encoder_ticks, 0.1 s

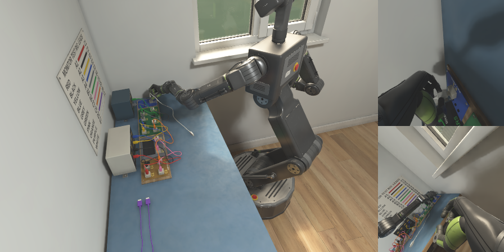R joints -35 13 7 131 93 -50 9, 278 -84 130, 0 100 -9, 100 0 -1, 9, tips 18 30 106, 18 64 108, 7 44 74, -10 40 66, -21 39 60. L joints 55 31 -66 60 -2 -39 6, 715 339 47, 48 72 -50, -82 57 3, 3, tips 16 -34 106, 18 -59 108, 6 -45 63, -10 -44 56, -22 -42 51. Torso joints 426. Base. Camera -451 1067 898, 56 -52 -65, -72 -69 -9
1652,2196,2122,3538,3111,1478,2154,9,18,30,106,18,64,108,7,44,74,-10,40,66,-21,39,60,2672,2406,1294,2728,2020,1599,2114,3,16,-34,106,18,-59,108,6,-45,63,-10,-44,56,-22,-42,51,426,0,0,2048

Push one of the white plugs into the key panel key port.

1652,2196,2122,3538,3111,1478,2154,9,18,30,106,18,64,108,7,44,75,-10,40,66,-21,39,59,2675,2407,1293,2730,2028,1596,2107,0,20,-55,92,23,-37,92,6,-45,63,-10,-44,56,-22,-42,51,426,0,0,2048
